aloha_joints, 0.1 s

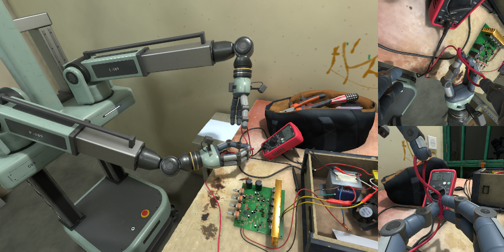R joints -19 68 171 129 -31 -45, 745 178 818, 73 68 -2, 68 -73 2, 1, tips 0 -10 145, 12 8 146, -12 9 146. L joints 18 92 236 32 -95 108, 703 246 865, 11 -51 -85, 53 -69 49, 110, tips 0 65 146, 12 -63 147, -12 -63 147. Torso joints 537. Camera 933 -313 1288, -52 64 -56, 83 53 -17
[0.311, 1.612, 0.236, 0.554, -1.654, 1.884, 0.87, 0.000, 0.065, 0.146, 0.012, -0.063, 0.147, -0.012, -0.063, 0.147, -0.338, 1.184, 0.171, 2.255, -0.543, -0.791, 0.01, 0.000, -0.010, 0.145, 0.012, 0.008, 0.146, -0.012, 0.009, 0.146, 0.537]

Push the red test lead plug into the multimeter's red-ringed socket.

[0.311, 1.612, 0.236, 0.554, -1.654, 1.884, 0.90, 0.000, 0.068, 0.146, 0.012, -0.067, 0.147, -0.012, -0.066, 0.147, -0.337, 1.183, 0.170, 2.255, -0.543, -0.791, 0.00, 0.000, 0.015, 0.131, 0.012, -0.011, 0.137, -0.012, -0.009, 0.137, 0.537]
